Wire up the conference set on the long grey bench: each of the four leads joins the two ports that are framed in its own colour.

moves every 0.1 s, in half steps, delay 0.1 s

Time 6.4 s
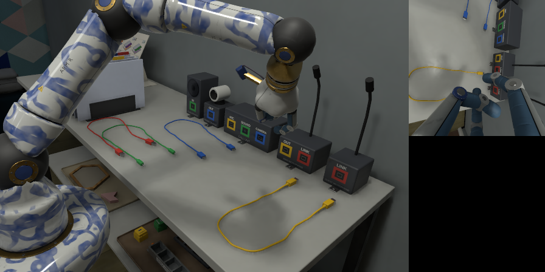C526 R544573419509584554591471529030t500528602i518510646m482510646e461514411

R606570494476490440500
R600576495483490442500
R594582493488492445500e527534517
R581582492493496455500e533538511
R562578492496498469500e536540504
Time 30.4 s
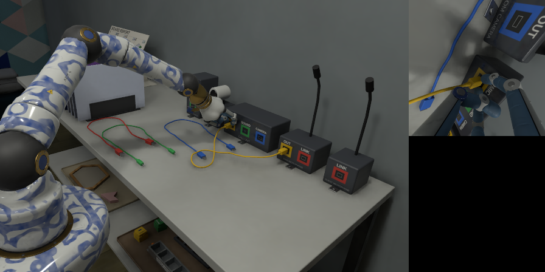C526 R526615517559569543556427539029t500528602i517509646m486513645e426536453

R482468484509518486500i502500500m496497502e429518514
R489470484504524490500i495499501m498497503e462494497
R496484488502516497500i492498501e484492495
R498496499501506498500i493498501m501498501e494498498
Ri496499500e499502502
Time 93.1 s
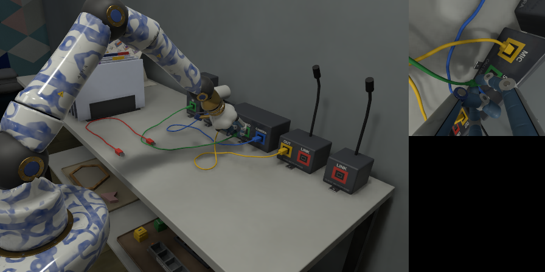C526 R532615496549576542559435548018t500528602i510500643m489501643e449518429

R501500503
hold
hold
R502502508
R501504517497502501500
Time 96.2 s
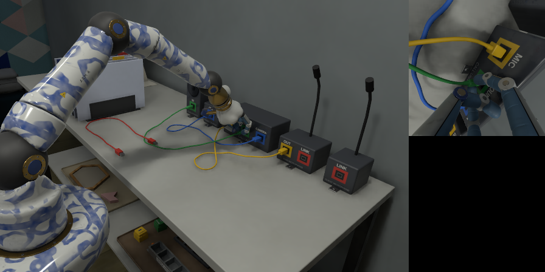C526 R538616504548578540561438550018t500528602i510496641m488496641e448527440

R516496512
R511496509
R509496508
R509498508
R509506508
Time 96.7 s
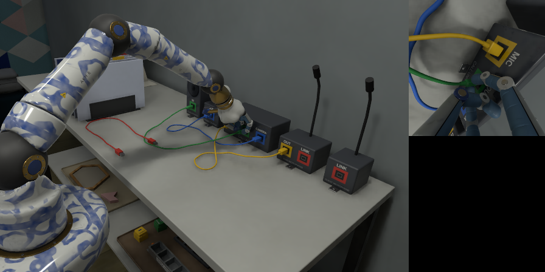C526 R539615505548579539561438550021t500528602i510492639m488492639e448529441

R511512509
R512512508
hold
R509500508
R511494509
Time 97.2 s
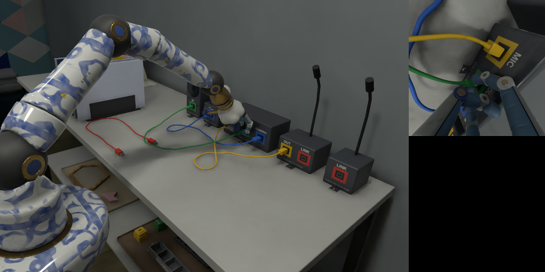C526 R539616505548578540561438550021t500528602i510492639m488492639e448529441

Re497510508
hold
R507506507
R509512508
R508512505
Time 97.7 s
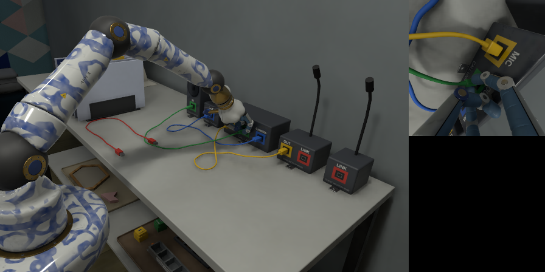C526 R539615505548578540561438550021t500528602i510492639m488492639e448530442

hold
R507502507
R507494507
R507494507
hold
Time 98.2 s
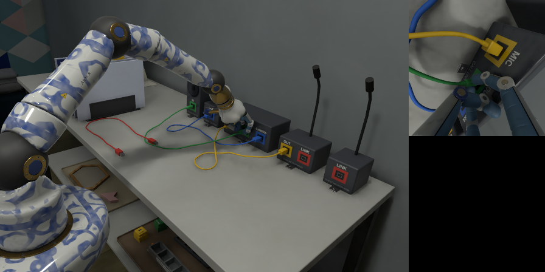C526 R540615505548579539561438550021t500528602i510492639m488492639e448530442

R507500507
R507504507
hold
hold
R500504500
R492504495
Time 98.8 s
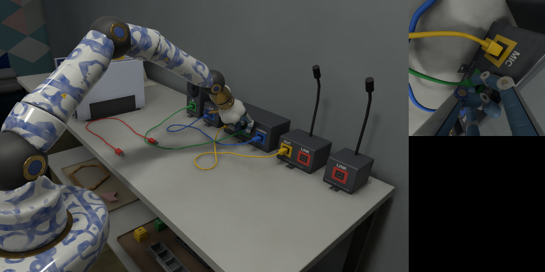C526 R540615506548578540561438550021t500528602i510492639m488492639e448530442

R489504491
R491502492
R493500496
hold
hold
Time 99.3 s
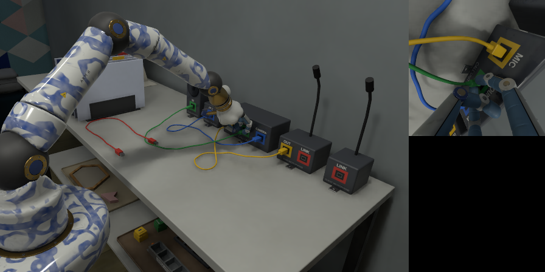C526 R538616504548578540560437550017t500528602i510500642m488500643e447527441

hold
Rt500500499i499502498m503502497
Ri510506499m490506499
Rm490505498
Rt500500501i510505498m490505498
Ri508506503m493506502
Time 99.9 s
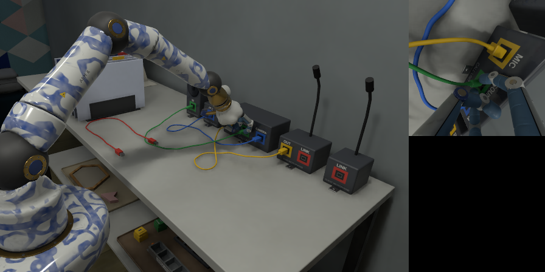C526 R537616504548578540560438550028t500528601i517505641m480504641e447527440

Ri502505504m500505504
Rt500500501i498503504m504503504
Ri496501503m505501504
Ri496501502m504500502
Ri495501503m502500501
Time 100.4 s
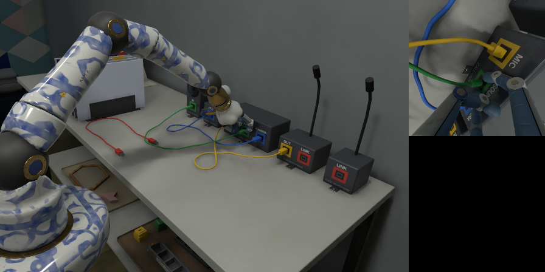C526 R537616504548578540560438550033t500529603i520509646m480510646e447527440

Ri495502502
Ri496503502
R501498498501500498500i498505500
R491484492509500489500i502506499
R474466486517504480500i506508498
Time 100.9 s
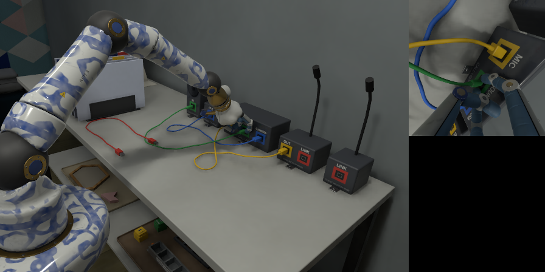C526 R537615504549577541559436549029t500528603i514510648m481510646e447527440

R441454477521512475500i506502498
R412454478518522476500i503498499
R392462479512536481500i500496500e410456493
R379474482509548486500e393474515
R378484479503554492500e408488518
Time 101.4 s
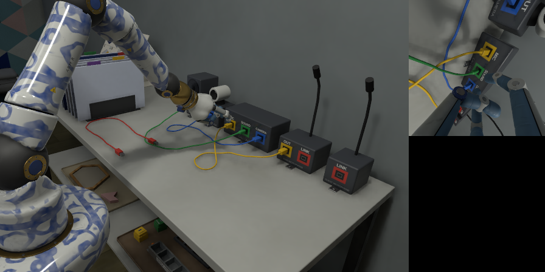C526 R517604498571558539552419527032t500529603i519512646m481510646e438511427

R374490479498558499500i499499501
R373498481498560506500
R371500482498560511500
R372502485499560516500
R374506486502560520500
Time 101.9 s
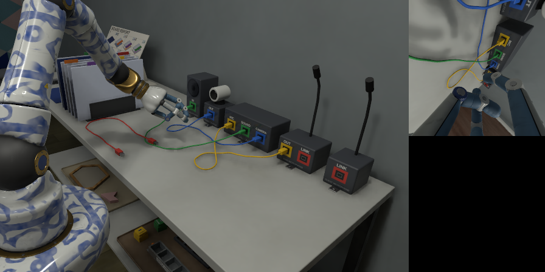C526 R483601491580560498560420497031t500529603i518511647m481510646e420510431

R375510484503558521500
R377512486506558520500
R377516486507558519500
R382522489508554517500e476520523
R396530488510544514500
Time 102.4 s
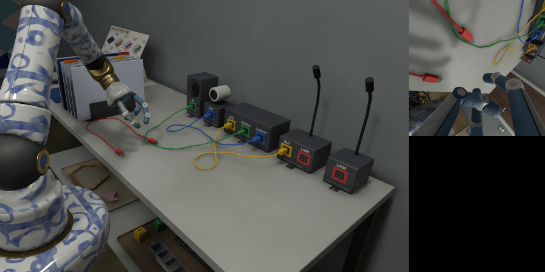C526 R449605484558573464562432461031t500528603i518511647m481510646e415515437

R411536491511534512500
R439540492508520510500
R462538497506508509500e510508506
R483528501506502506500e514504504
R496518502e508502503
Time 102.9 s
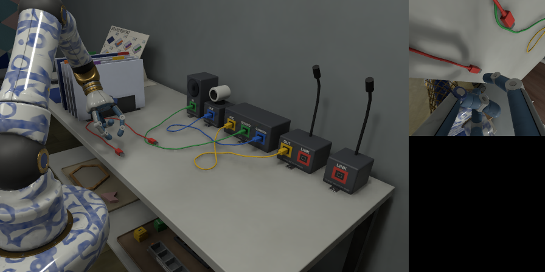C526 R431614481543580459558440444031t500528603i518511647m481510646e412518440

hold
R500502500502500501500
hold
R500500500
R503502499
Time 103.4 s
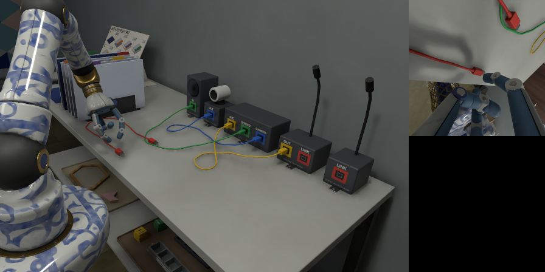C526 R430616482542581460559442444031t500529603i518511647m481510646e413518440

R510508495500504500500
R516514489500508500500
R517526487500510500500
R514534490500508500500e525514513
R508532495500506500500
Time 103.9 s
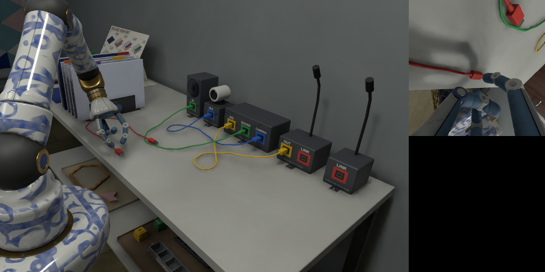C526 R434620479540581457555442440031t500528603i518511647m481510646e414519441

R504524498
R498514499
R500508500
hold
hold
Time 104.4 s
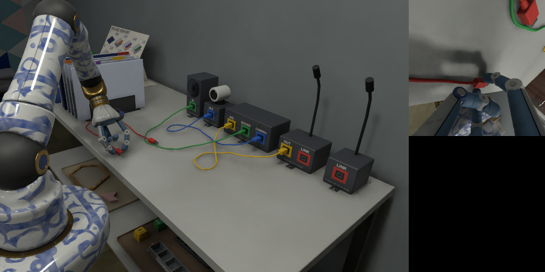C526 R434625479539581457554442439031t500528603i518511647m481510646e417522444

R500500500
hold
Ri492495500m508496500
Ri482489491m518490492
Ri481489490m519490491
Ri480489487m520490487
Ri478493487m522493487
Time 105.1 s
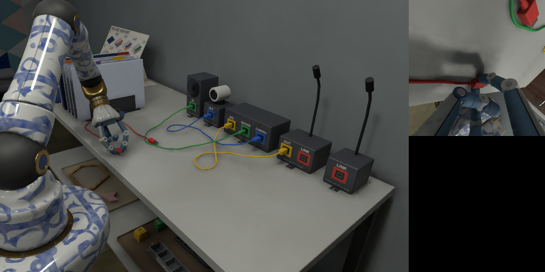C526 R434625479539581457554442439021t500528603i513503645m487504645e417522444

Ri477496487m522495487
Rm522497488
hold
Rt500500499
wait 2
R507478497
R517456492500498500500
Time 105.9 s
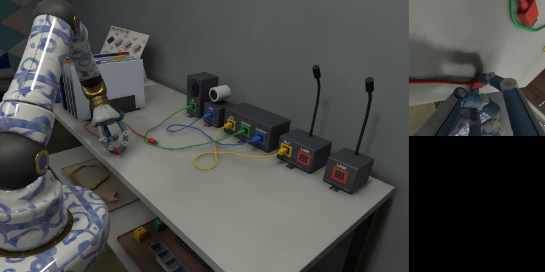C526 R434624479539581457554442439020t500528602i513502644m487502644e417522444

R542442482498492499500
R571442474495486497500
R596452464496476495500
R608464457496468495500
R612474455494464494500
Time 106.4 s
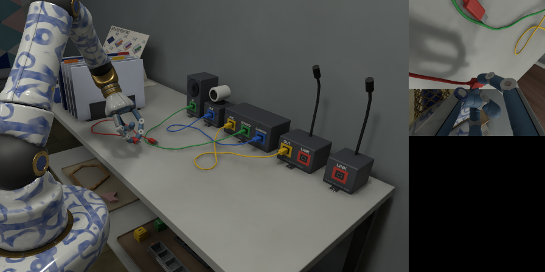C526 R452611473546580461561440449020t500528602i513502644m487502644e422512434

R617480454494462491500
R617484454495460492500
R617488454497460493500
R620490453498460492500
R617494454498460492500e511482457
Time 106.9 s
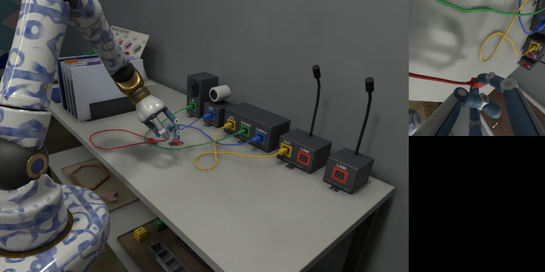C526 R484606461562575478571434475020t500528602i513502644m487502644e428504419

R618494452497458493500
R620496453499458494500
R620498453500460496500
R620498453501460498500
R622498454501460498500
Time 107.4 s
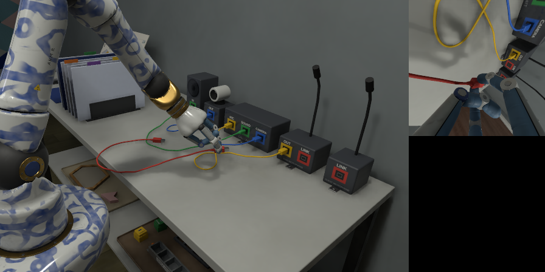C526 R517605449569573502572431504020t500528602i513502644m487502644e434500409

R622500454501460498500
R619504455499460502500
R616506455498462503500
R619504455498464503500
R623504455498464503500
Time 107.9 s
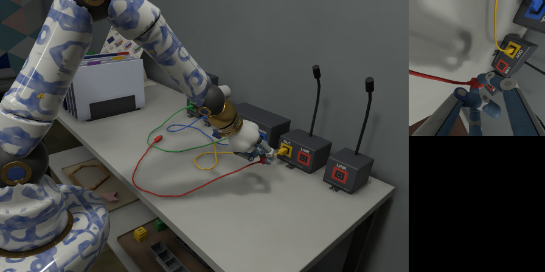C526 R549607438562574525568433530020t500528602i513502644m487502644e452504401

R624508458498464503500
R626512459500466504500
R614514466500474504500
R600518473498482503500
R578520486499490502500
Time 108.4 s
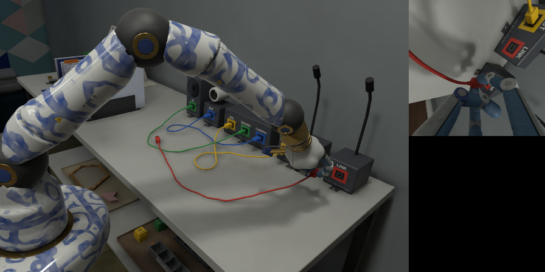C526 R580610429549578539560437550020t500528602i513502644m487502644e477521388

R554520497499496502500
R533516504
R517510506
R506504502498502499500
hold
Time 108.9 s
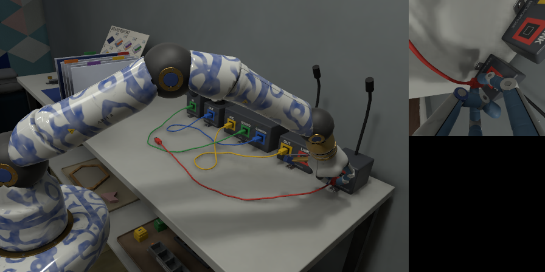C526 R591614428547579540559439553020t500528602i513502644m487502644e487534389

hold
hold
R501504510502500501500
R501506517
R502508520502500501500
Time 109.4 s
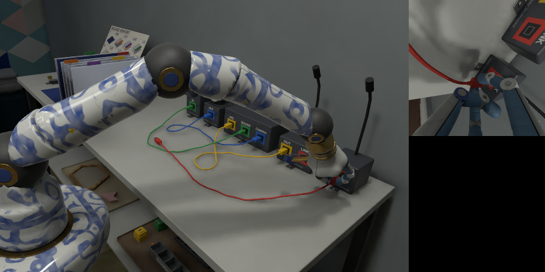C526 R591615429547579539559439552020t500528602i513502644m487502644e487535390

R504504517
R507502511
R507500507
R507498507
R509500508
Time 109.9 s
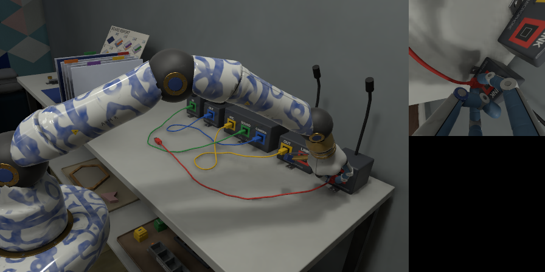C526 R592616433546579540560439552020t500528602i513502644m487502644e488537392

R511500509
R512500510
R515498514
R518500516
R518502516
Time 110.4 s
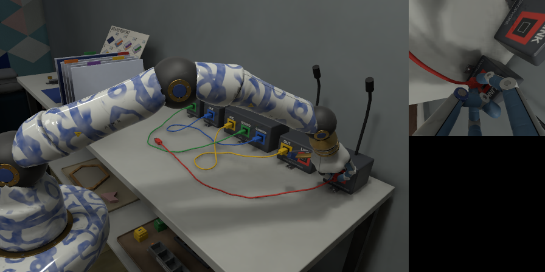C526 R595616435546579540560439552020t500528602i513499643m487498643e490541394

R520502517
hold
hold
R499504502
R492502495
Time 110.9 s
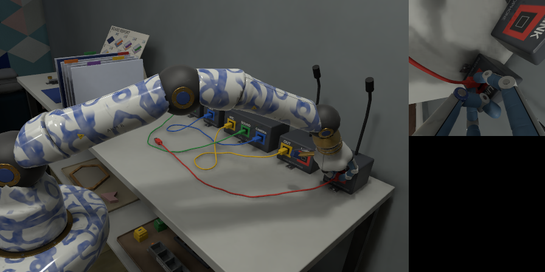C526 R597616437546579539560439552022t500528602i513495641m487494641e492545396

R488502492
R488502492
hold
R495500497
hold
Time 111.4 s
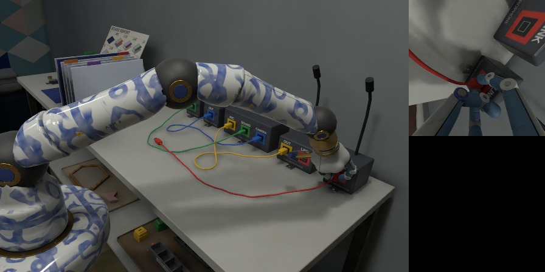C526 R595616435547579540560439552020t500528602i512502644m486502644e490541395

hold
Ri497501497m503501497
Ri510506498m490505498
Rm490505498
Rt500500501i510505498m490505498
Ri506504502m496504502
Ri500503503m502503503
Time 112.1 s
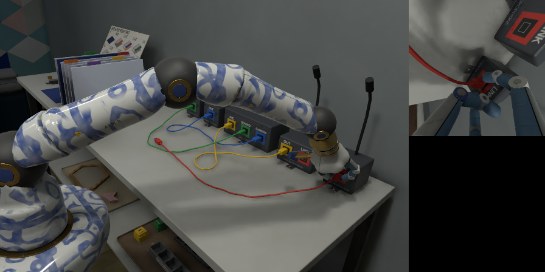C526 R595616435546579540560439552035t500528602i522508642m477508642e490541394

Ri496502504m505502504
hold
Rm504500501
hold
hold
